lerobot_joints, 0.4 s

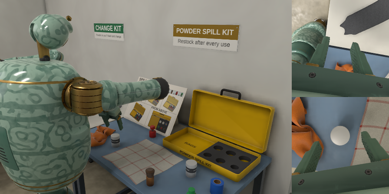R joints 91 16 -104 122 -152 100 70, 369 -10 122, 33 6 -94, 18 -98 0, 75. L joints 81 89 -68 120 134 -120 -28, 348 432 236, 0 0 -100, 99 -17 0, 40. Torso joints 376. Base. Camera -406 -864 653, 73 60 -31, 63 -78 -2
{"right_j1.pos": 91.0, "right_j2.pos": 15.9, "right_j3.pos": -103.7, "right_j4.pos": 122.3, "right_j5.pos": -152.0, "right_j6.pos": 99.7, "right_j7.pos": 69.9, "right_grip.pos": 68, "left_j1.pos": 80.8, "left_j2.pos": 88.9, "left_j3.pos": -67.9, "left_j4.pos": 119.7, "left_j5.pos": 134.1, "left_j6.pos": -119.6, "left_j7.pos": -28.0, "left_grip.pos": 36, "t1.pos": 375.8, "forward.pos": 0.0, "left.pos": 0.0, "turn_left.pos": 0.0}

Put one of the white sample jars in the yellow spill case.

{"right_j1.pos": 89.7, "right_j2.pos": 14.3, "right_j3.pos": -108.3, "right_j4.pos": 119.1, "right_j5.pos": -153.3, "right_j6.pos": 94.7, "right_j7.pos": 73.3, "right_grip.pos": 68, "left_j1.pos": 80.7, "left_j2.pos": 88.9, "left_j3.pos": -67.9, "left_j4.pos": 119.7, "left_j5.pos": 133.9, "left_j6.pos": -119.5, "left_j7.pos": -28.1, "left_grip.pos": 36, "t1.pos": 376.7, "forward.pos": 0.1, "left.pos": 0.2, "turn_left.pos": 0.0}
